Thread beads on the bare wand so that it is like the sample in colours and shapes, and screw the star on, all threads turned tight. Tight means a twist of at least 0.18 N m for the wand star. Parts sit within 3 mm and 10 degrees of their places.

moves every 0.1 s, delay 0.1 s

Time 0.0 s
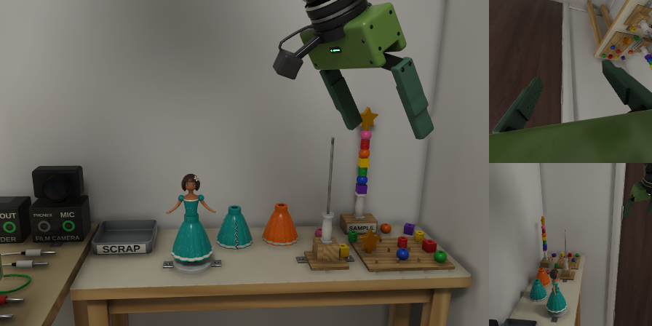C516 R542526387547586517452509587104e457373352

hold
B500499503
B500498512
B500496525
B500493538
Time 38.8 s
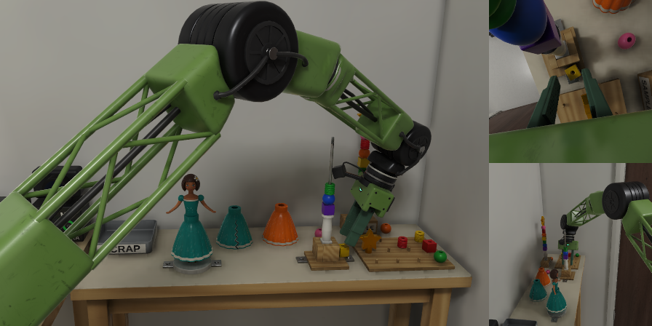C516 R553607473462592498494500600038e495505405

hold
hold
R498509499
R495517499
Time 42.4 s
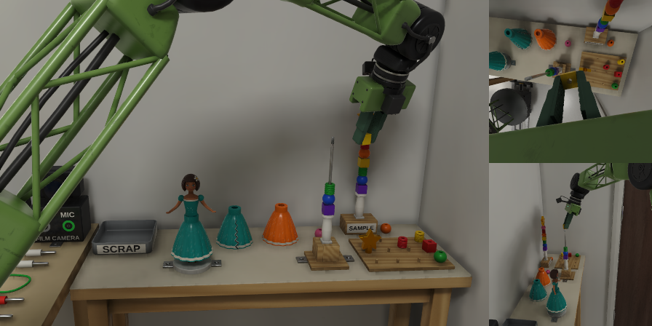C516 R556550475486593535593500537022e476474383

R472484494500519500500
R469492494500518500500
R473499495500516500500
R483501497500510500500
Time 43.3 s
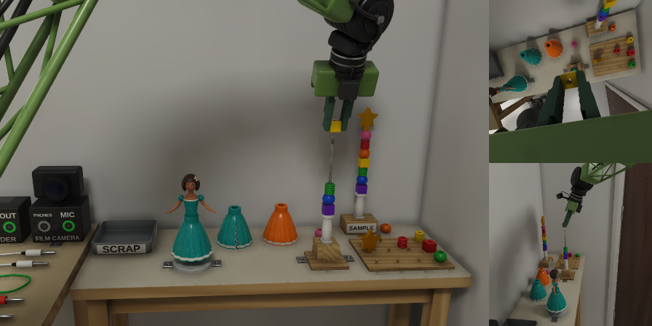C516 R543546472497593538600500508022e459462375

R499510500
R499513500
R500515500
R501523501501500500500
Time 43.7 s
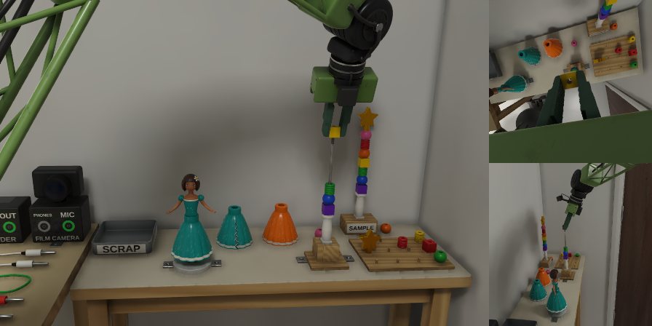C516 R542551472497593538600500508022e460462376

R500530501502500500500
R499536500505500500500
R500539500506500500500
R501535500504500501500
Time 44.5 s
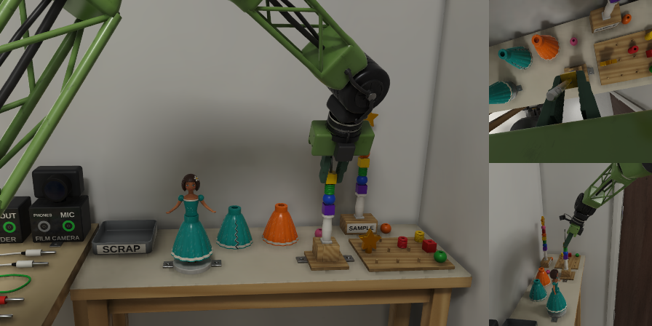C516 R543574473496590544600500508022e466466378

R500500500
R500500500500500500517
hold
hold
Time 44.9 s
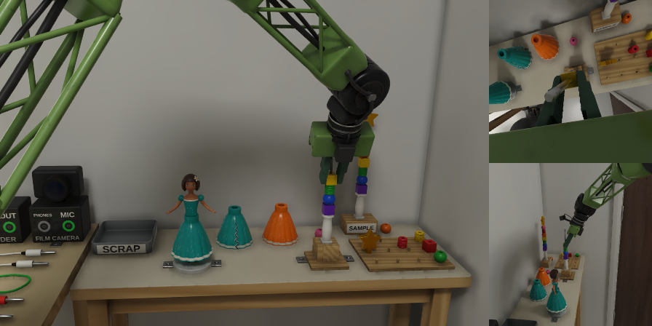C516 R543574473496590544600500508032e466466378

hold
hold
hold
R501499485499497500500
R504500471498493499500
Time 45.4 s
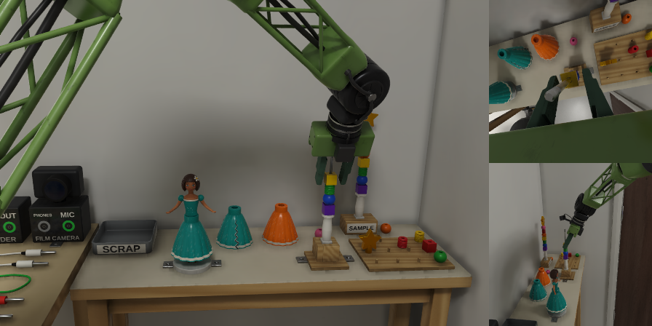C516 R543574471495590544599500510039e466466377

R514504466497490499500
R522513473496488500500
R529521493496488500500
R530524515496488499500
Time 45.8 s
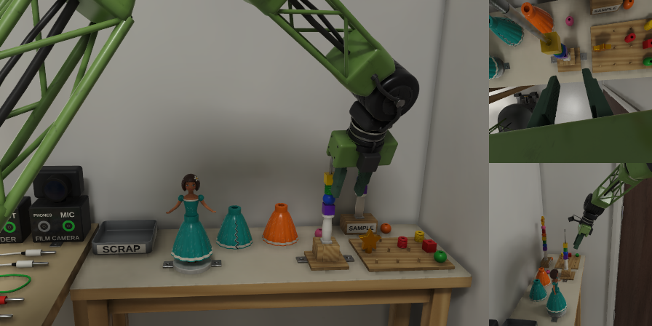C516 R551578460489592538597500526039e474470375

R529527529496488499500
R527525533497488498500
R525523535497488498500
R524523536497488498500
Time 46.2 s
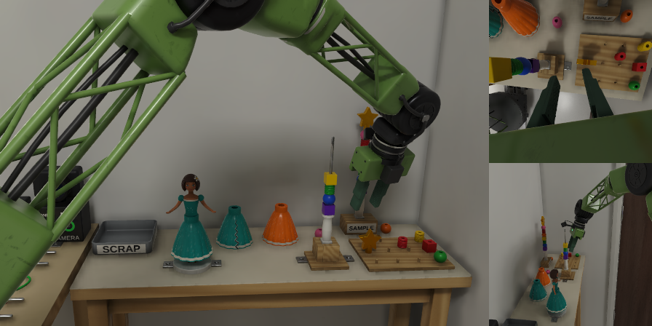C516 R563589474485594531590500544039e487486389

R523523537497488498500
R523522537497488498500
R523522537497488498500
R523523537497489498500
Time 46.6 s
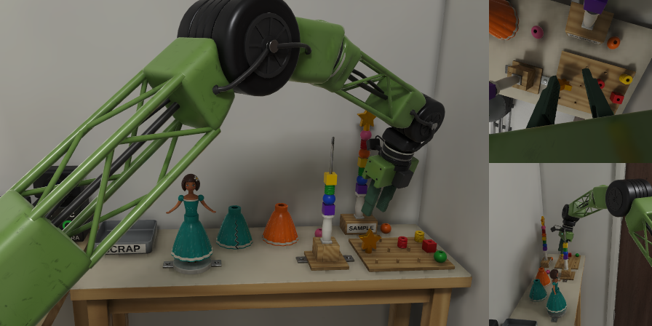C516 R573598490482596523580501559039e498507405

R523521535498489497500
R523520532498489497500
R523518527499491498500
R522517521499492498500
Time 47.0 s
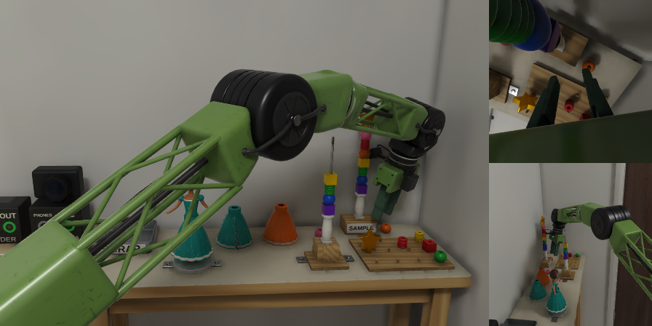C516 R582607504482597516570501571039e507533418

R516510511499495498500
R507504504500498499500
hold
hold
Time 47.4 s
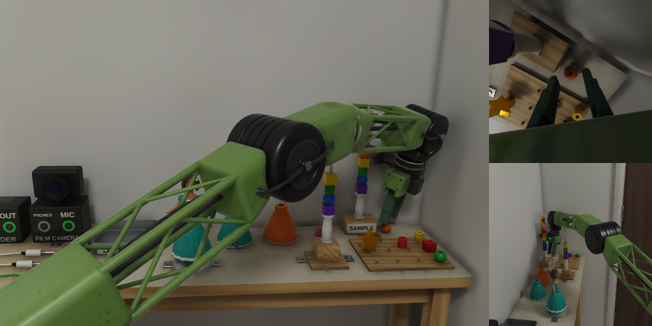C516 R586609507483597515567500575039e510544421

R500509500501501501500
R500517500502502502500
R500520500
R499515500500501501491
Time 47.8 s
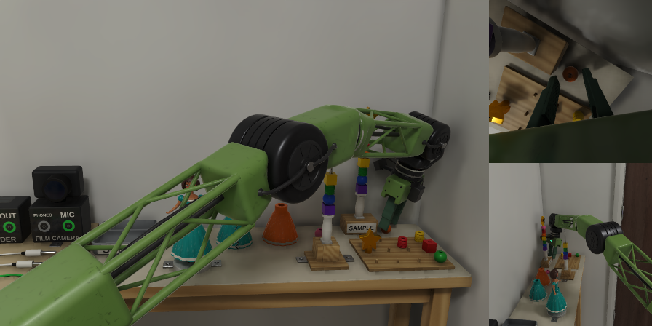C516 R586615507482597517568500573039e511545421

R500509501
R500505500500500500500
hold
hold
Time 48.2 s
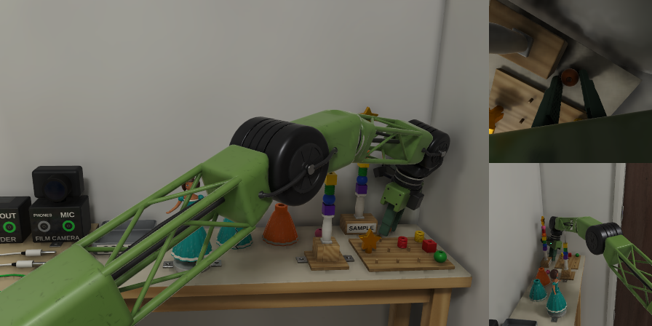C516 R586618507482597517568500573030e511545421

hold
R500500500500500500492
hold
hold
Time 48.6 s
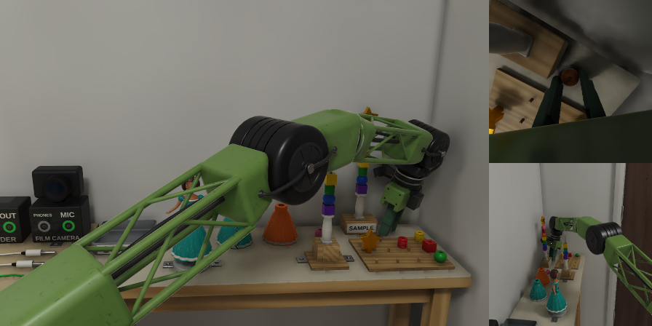C516 R586618507481597517568500573026e511545421

hold
hold
R500500500500500500495
hold
hold
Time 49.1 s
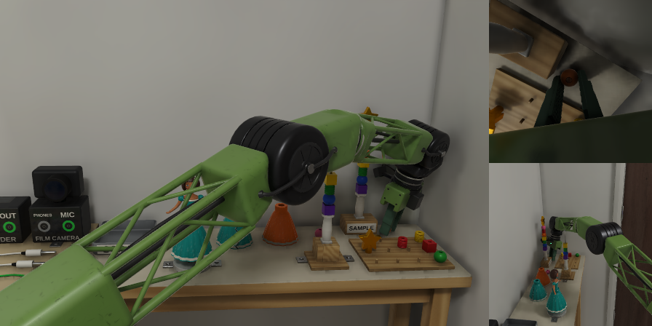C516 R586618507481597517568500573025e511545421

R500486494500505500500
R499471487500510500500
R498456481501513500500
R496455481500515500500
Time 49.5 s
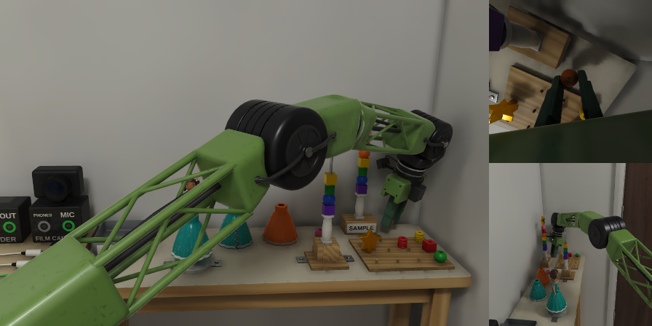C516 R586607502484597520577500564025e509533416

R494451481500516500500
R492450482500517500500
R491451482499517500500
R488451484499516500500
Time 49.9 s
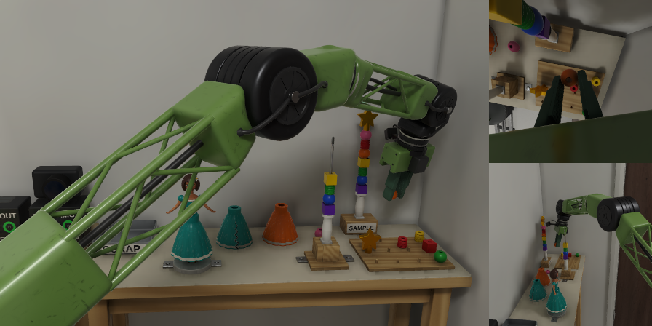C516 R583589495488597523589500546025e503518409

R486451485500516500500
R484452485500516500500
R482452485500516500500
R479454485500516500500
